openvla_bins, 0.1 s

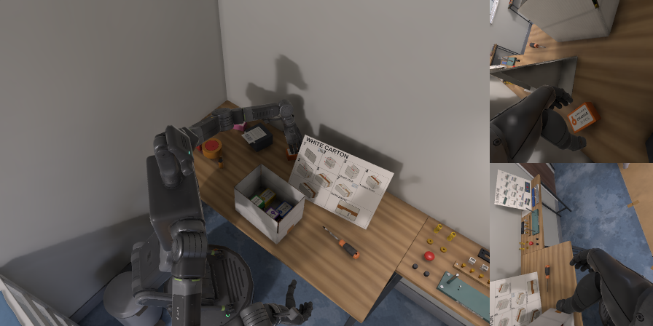R 178 419 1116, 42 -44 79, 53 83 18, 76, tips 15 1 125, 21 92 125, 4 92 125, -12 93 122, -28 93 108. L 239 -96 1821, 18 35 92, -24 -89 39, 76, tips 15 -1 124, 21 -92 126, 4 -92 125, -13 -93 122, -28 -94 107. Base. Camera 2273, -3 -62 -78

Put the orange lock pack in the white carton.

128 128 128 128 128 128 201 128 128 128 128 128 128 128 128 128 128 128 128 128 128 128 130 133 135 128 129 129 202 128 128 128 128 128 128 128 128 128 128 128 128 128 128 128 128 128 128
